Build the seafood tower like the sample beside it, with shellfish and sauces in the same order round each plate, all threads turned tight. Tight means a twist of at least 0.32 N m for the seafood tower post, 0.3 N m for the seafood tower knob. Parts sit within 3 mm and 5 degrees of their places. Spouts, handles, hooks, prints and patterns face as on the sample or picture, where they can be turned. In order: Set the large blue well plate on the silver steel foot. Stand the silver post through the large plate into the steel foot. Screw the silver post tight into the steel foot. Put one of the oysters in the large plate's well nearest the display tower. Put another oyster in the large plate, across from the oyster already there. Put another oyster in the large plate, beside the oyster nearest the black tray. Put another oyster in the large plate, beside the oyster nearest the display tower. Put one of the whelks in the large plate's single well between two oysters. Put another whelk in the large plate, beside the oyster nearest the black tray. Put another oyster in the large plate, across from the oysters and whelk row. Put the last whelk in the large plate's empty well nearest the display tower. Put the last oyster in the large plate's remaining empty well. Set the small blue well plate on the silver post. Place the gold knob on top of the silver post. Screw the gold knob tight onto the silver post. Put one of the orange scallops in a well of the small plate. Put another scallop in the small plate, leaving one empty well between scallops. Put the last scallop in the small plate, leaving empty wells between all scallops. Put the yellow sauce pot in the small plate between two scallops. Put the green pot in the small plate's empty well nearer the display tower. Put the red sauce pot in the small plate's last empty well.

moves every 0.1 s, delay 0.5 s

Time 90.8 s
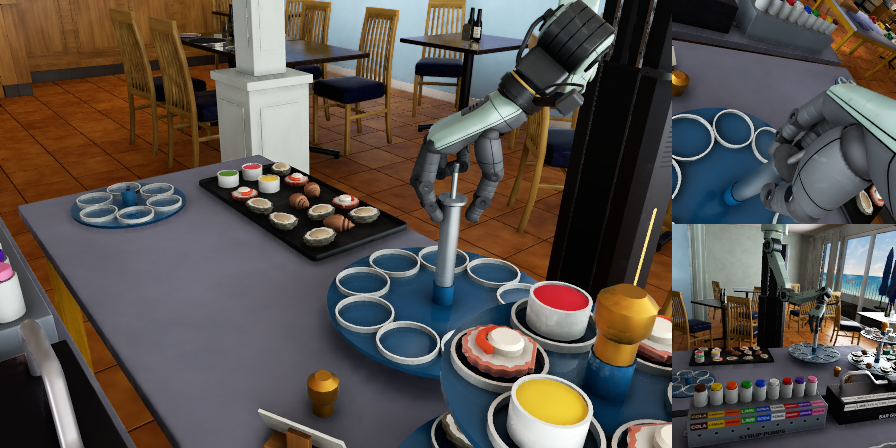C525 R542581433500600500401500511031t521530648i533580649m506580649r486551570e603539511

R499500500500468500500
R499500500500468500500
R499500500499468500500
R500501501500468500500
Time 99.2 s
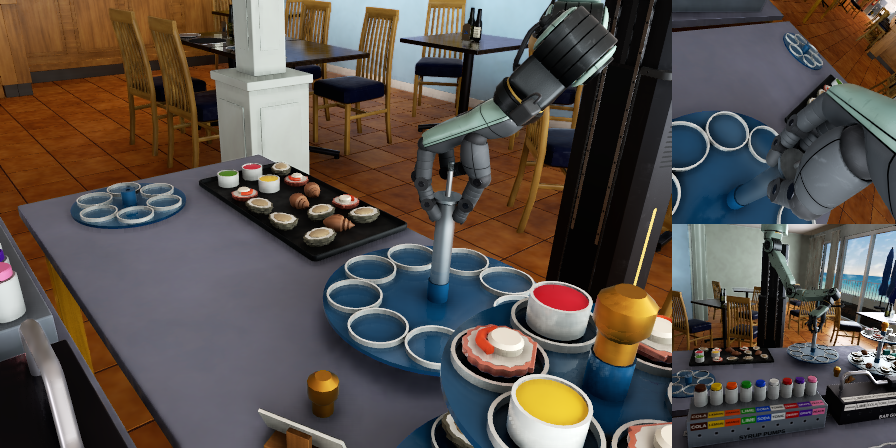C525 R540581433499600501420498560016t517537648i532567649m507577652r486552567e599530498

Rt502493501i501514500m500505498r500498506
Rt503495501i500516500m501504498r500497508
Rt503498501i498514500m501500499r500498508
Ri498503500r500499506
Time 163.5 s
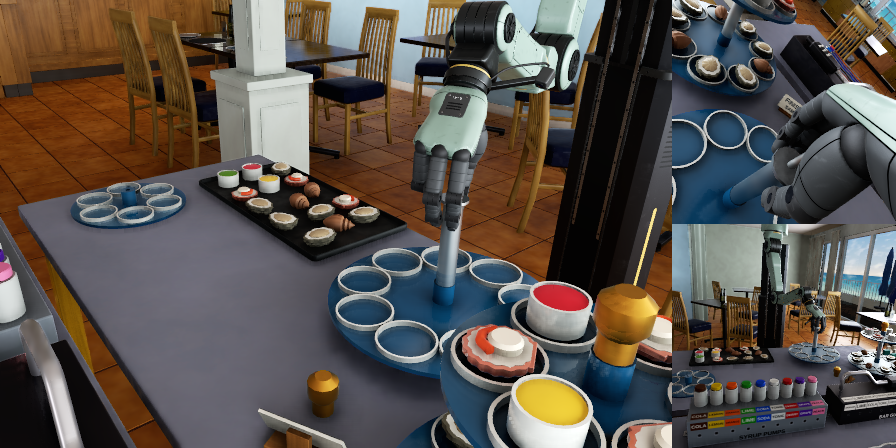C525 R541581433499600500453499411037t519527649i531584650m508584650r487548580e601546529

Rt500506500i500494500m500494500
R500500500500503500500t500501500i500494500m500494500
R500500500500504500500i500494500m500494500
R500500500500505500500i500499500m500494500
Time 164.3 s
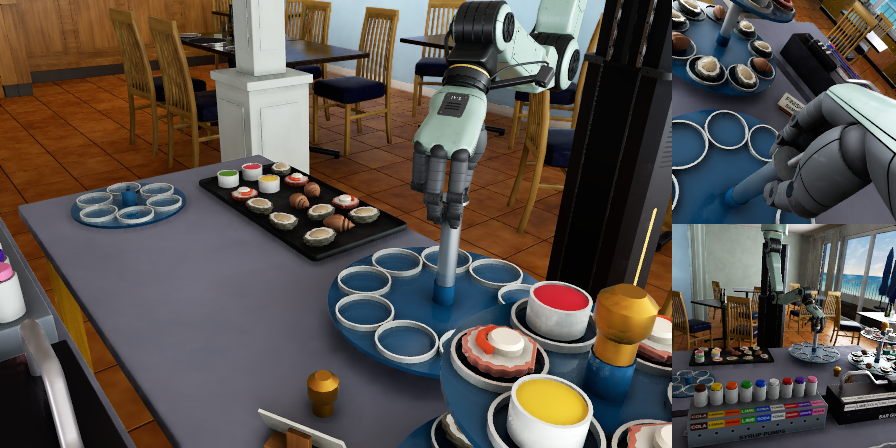C525 R541581433500600499450500413023t519534649i531576650m508576650r487548580e601546529

R500499500500512500500r500500496
R500499500500512501500t506530490i497485495r500500497
R499499500500511501500t506528490r500500497
R499499500500511500500t506530490r500501497
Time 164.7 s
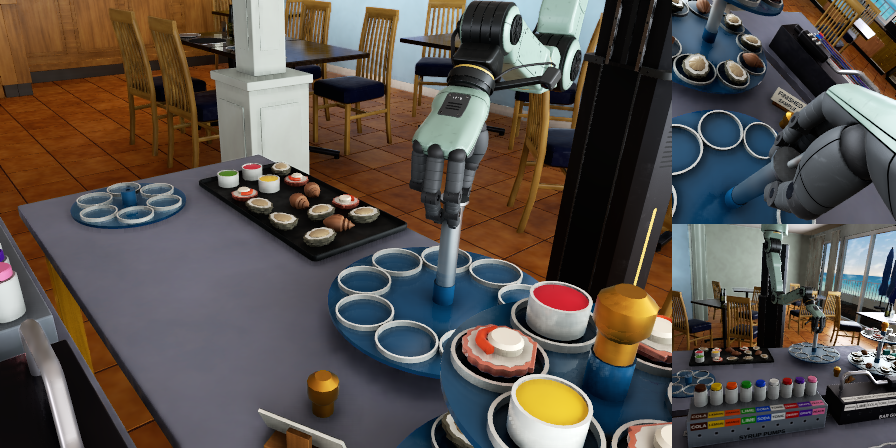C525 R541581433501600500442500418021t518534649i531574650m508573650r487548579e602546529

R499499499501510500500t506529490r500501497
R499499499501506500500t507531489i497484494m499486494r500501497
Rt507535486i497482493m499485493r500501497
Rt508539484i496480492m499483492
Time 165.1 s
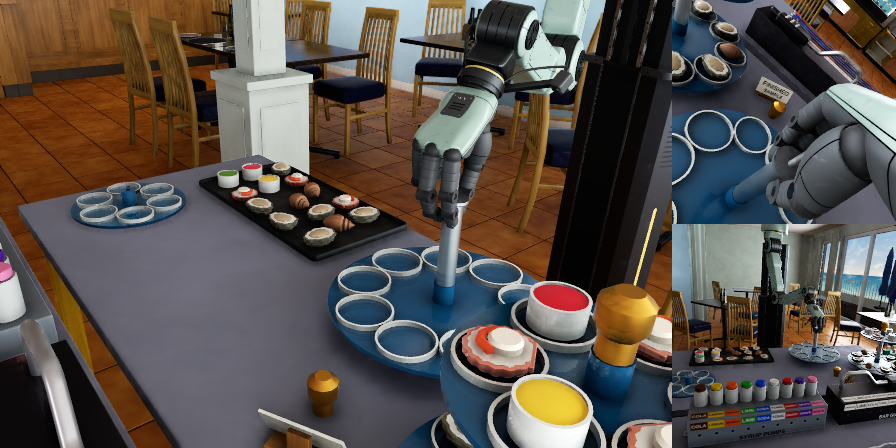C525 R542581433500600499429500430018t517536648i531573650m508572649r487548574e604546529

R499499499500500500500r500501498
R499499499500501500500r500502499
R499499500500505500500
R499499500500509500500
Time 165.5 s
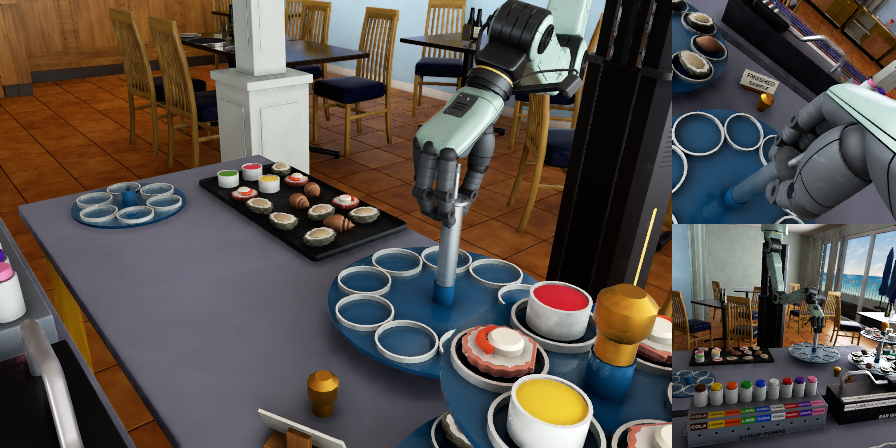C525 R542581433500600500420500440018t517536649i531573650m508572649r487549571e604546527

R499499499501511500500
R499499499501511499500
R499499500500511499500
R499499500500511500500
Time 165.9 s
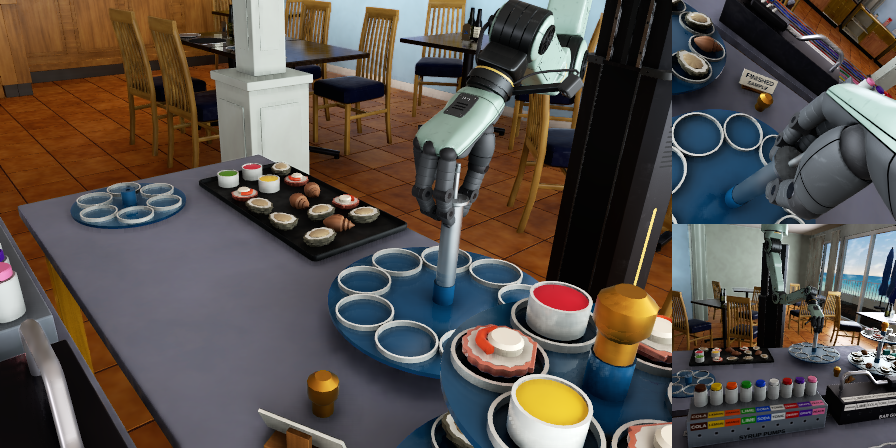C525 R542581433500600499419499441017t518536648i530574650m507571649r486551568e604546527

R499499499501507500500
hold
hold
R498499500500505499500
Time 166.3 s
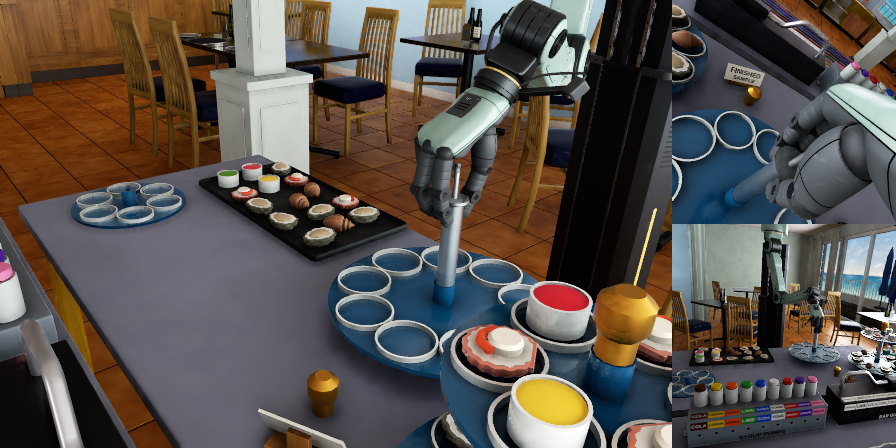C525 R542581433500600500411500454017t517536648i530574650m507571649r486552568e605545525

R498499500500509499500
R499499500501511500500
R499499499501512500500
R498499499500511499500
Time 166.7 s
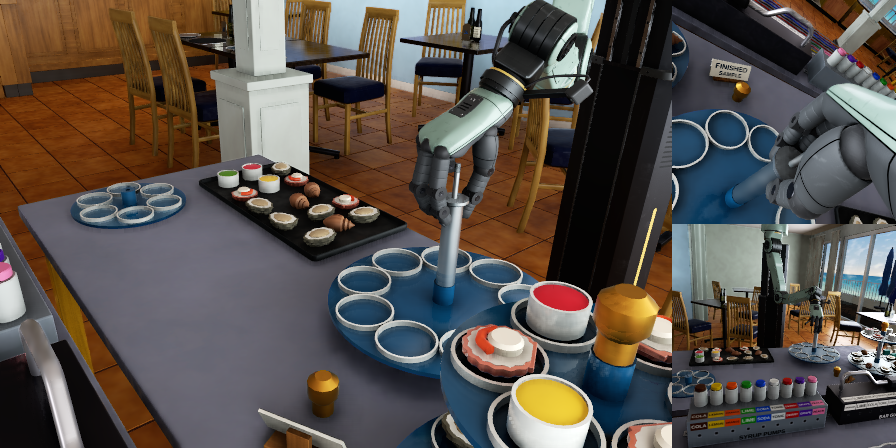C525 R542581433500600500407499464017t517536648i530574650m507571649r486552568e605545524

R498499500500510499500
R498499500501507500500
hold
hold
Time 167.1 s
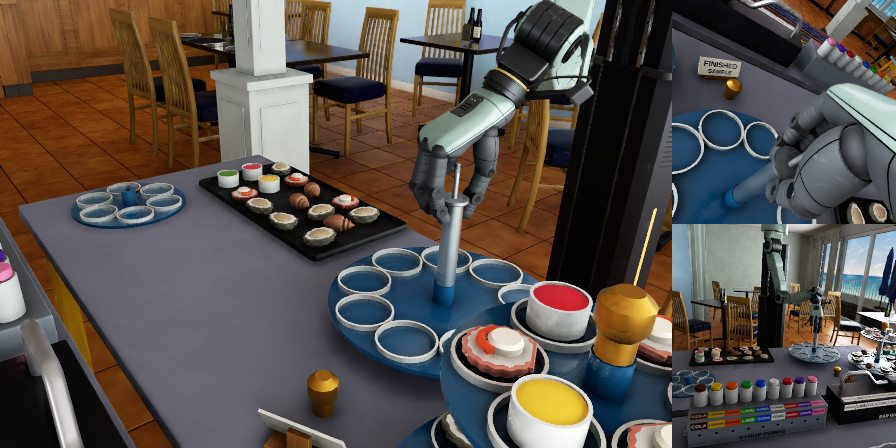C525 R542581433500600499403499475017t518536648i530574650m507571649r486552568e605544522

R498499500500505499500
R498499500500509499500
R498500500500511499500
R498499500500511499500
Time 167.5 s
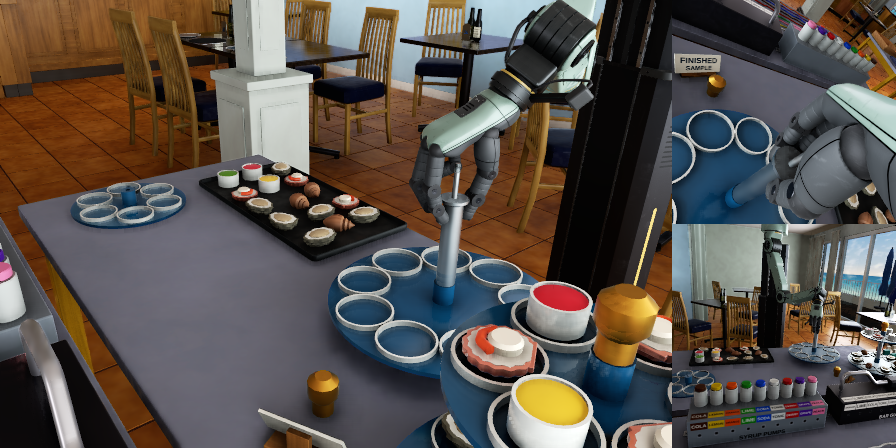C525 R542581433499600500401499489017t518536648i530574650m507571649r486552568e605543519

R498499500501511499500
R498499500501511500500
R498499500500507500500
Rt507539484m500485493
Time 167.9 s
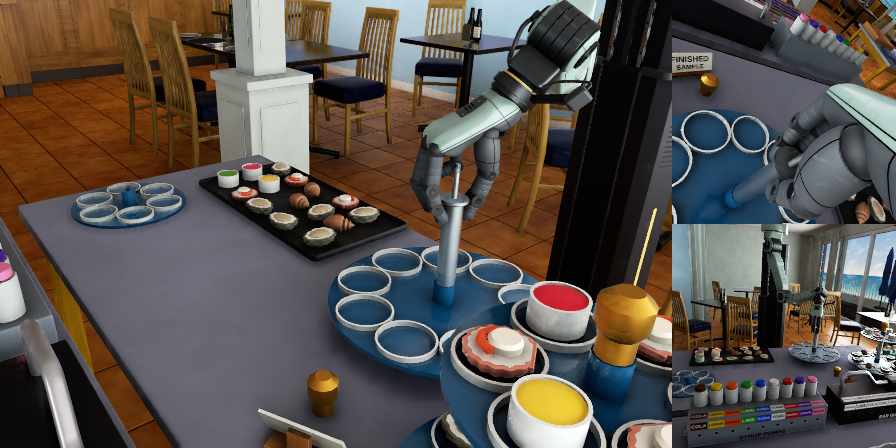C525 R542581433500600499400500494017t518536648i530574650m507571649r486552568e605542517

hold
hold
R498500500500505499500
R498500500500510499500
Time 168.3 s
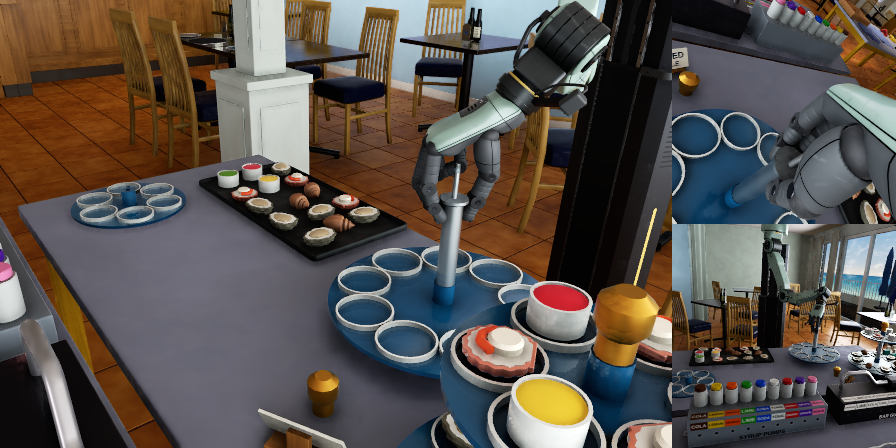C525 R542581433499600500401499513017t518536648i530574650m507571649r486552568e604540513

R498499500501511499500
R498499500501511499500
R498500500500511499500
R498499500500511499500
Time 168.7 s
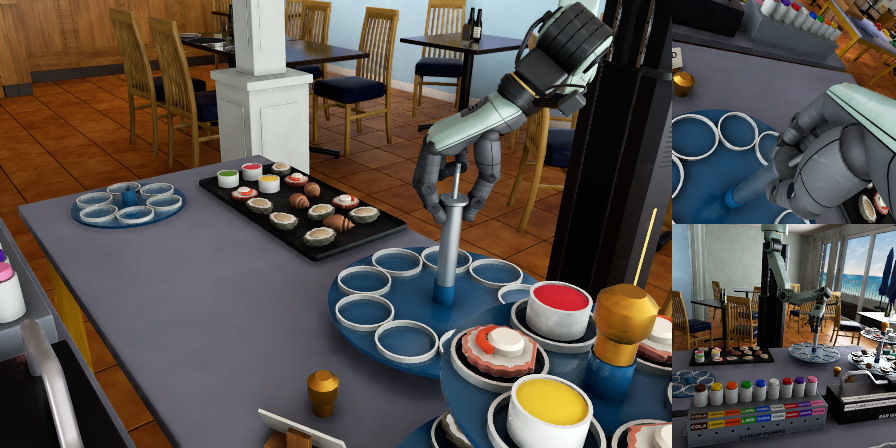C525 R542581433499600499401499516017t517536648i530574650m507571649r486552568e604540512

R498499500500507499500
hold
hold
R500500500500500500500
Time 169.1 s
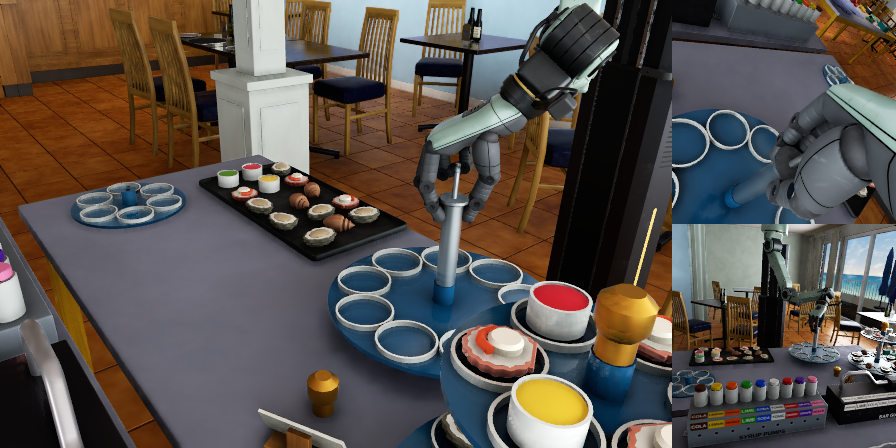C525 R542581433499600500405499533017t517536648i530574650m507572649r486552568e603537508

hold
hold
hold
R500500500500500500500
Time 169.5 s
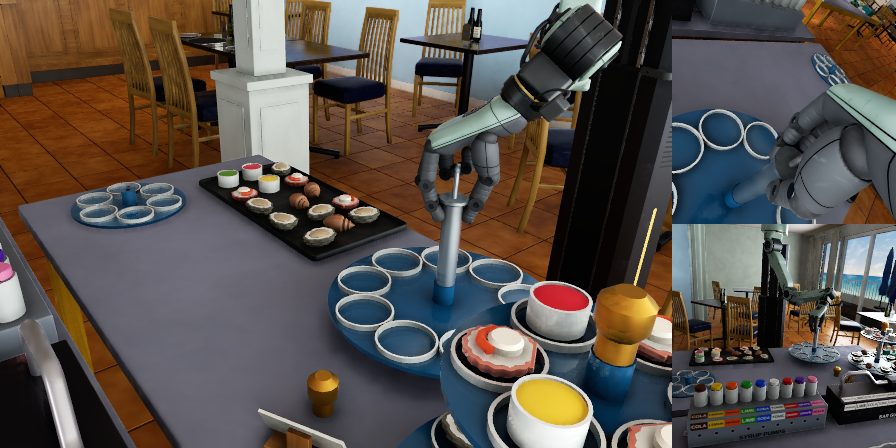C525 R542581433499600500408499540017t517536648i530574650m507572649r486552568e602535505

hold
hold
hold
Rt507536486
Rt504518495i499490497m501493497
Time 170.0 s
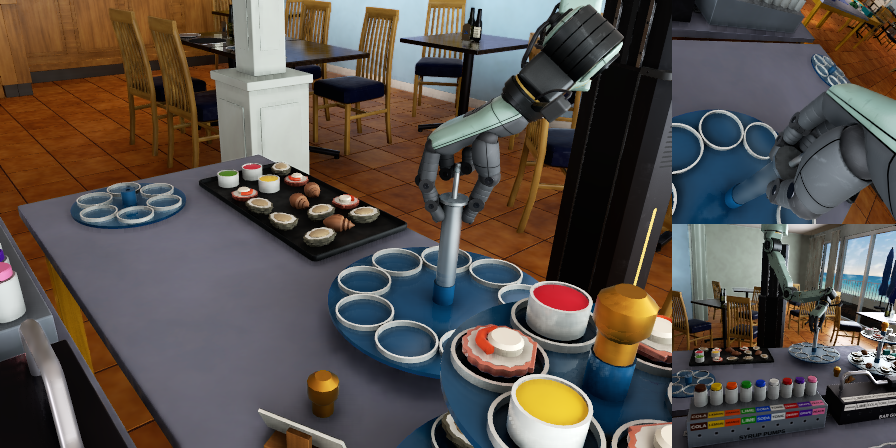C525 R542581433499600500408499540017t517536648i530574650m507572649r486552568e602535505

Rt500499500i500500501m500499500
Ri500501500m500501500
hold
Rt500500499i499501499m500501499
Rt500499500i500501500m500501500
Rt501496500i500505500m500506500r500499501
Rt502493500i500509500m500511500r500498505
Rt502492500i500511499m501514500r500499506
Ri500506500m501508500r500499506
Rt501498500m501502500r500499506
